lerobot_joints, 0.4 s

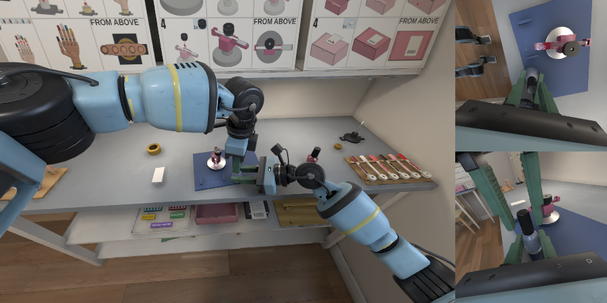R joints 65 32 -38 104 -91 47 -44, 545 -40 812, 27 92 -30, 96 -28 1, 31. L joints 137 2 -104 74 -73 81 142, 543 -41 861, 0 0 -100, 95 -30 0, 31. Torso joints 305. Base. Head -1 43. Camera 227 -2 1211, 73 -2 -68, -3 -100 0
{"right_j1.pos": 65.0, "right_j2.pos": 32.2, "right_j3.pos": -38.1, "right_j4.pos": 103.9, "right_j5.pos": -90.7, "right_j6.pos": 47.0, "right_j7.pos": -44.3, "right_grip.pos": 29, "left_j1.pos": 136.9, "left_j2.pos": 1.8, "left_j3.pos": -104.2, "left_j4.pos": 73.7, "left_j5.pos": -73.2, "left_j6.pos": 80.7, "left_j7.pos": 141.6, "left_grip.pos": 28, "t1.pos": 305.1, "forward.pos": 0.0, "left.pos": 0.0, "turn_left.pos": 0.0, "pan.pos": -1.5, "tilt.pos": 43.1}

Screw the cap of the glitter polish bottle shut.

{"right_j1.pos": 65.0, "right_j2.pos": 32.3, "right_j3.pos": -38.5, "right_j4.pos": 103.6, "right_j5.pos": -91.1, "right_j6.pos": 47.2, "right_j7.pos": -43.9, "right_grip.pos": 18, "left_j1.pos": 136.8, "left_j2.pos": 1.8, "left_j3.pos": -104.2, "left_j4.pos": 73.5, "left_j5.pos": -73.3, "left_j6.pos": 80.7, "left_j7.pos": 141.5, "left_grip.pos": 7, "t1.pos": 305.0, "forward.pos": 0.2, "left.pos": -0.1, "turn_left.pos": 0.0, "pan.pos": -1.6, "tilt.pos": 42.9}
